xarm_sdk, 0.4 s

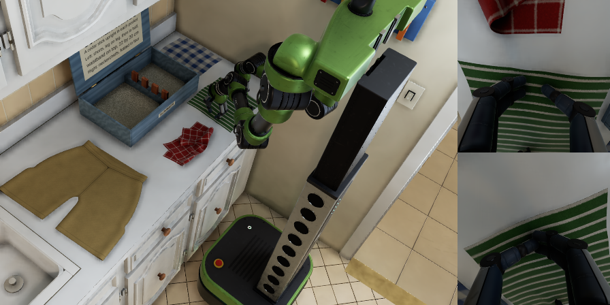R 484 -308 16, 0 0 -100, -95 32 0, 0, tips 0 -1 136, 12 6 140, -12 6 140. L 481 -120 17, 0 0 -100, 100 0 0, 24, tips 0 21 145, 12 -20 146, -12 -20 146. Base. Camera -259 1169 1539, 28 -58 -77, -79 -59 15
right.set_servo_cartesian([484.3, -308.4, 15.7, 180.0, -0.1, -108.8])
right.set_gripper_position(0)
right.move_thumb(0.0, -1.2, 135.6)
right.move_index(11.5, 6.2, 140.3)
right.move_middle(-11.5, 6.4, 140.2)
left.set_servo_cartesian([480.6, -120.4, 16.6, -179.9, 0.1, 90.0])
left.set_gripper_position(159)
left.move_thumb(0.0, 20.7, 144.7)
left.move_index(11.5, -20.2, 145.9)
left.move_middle(-11.5, -19.9, 146.1)
base.move(0.0, 0.0, 0.0)

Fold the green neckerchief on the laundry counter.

right.set_servo_cartesian([484.3, -307.4, 19.5, 180.0, -0.1, -108.8])
right.set_gripper_position(48)
right.move_thumb(0.0, -11.0, 145.3)
right.move_index(11.5, 10.0, 146.7)
right.move_middle(-11.5, 10.2, 146.5)
left.set_servo_cartesian([479.7, -119.3, 16.6, -179.7, 0.0, 90.0])
left.set_gripper_position(183)
left.move_thumb(0.0, 20.2, 146.2)
left.move_index(11.5, -19.8, 147.3)
left.move_middle(-11.5, -19.2, 147.5)
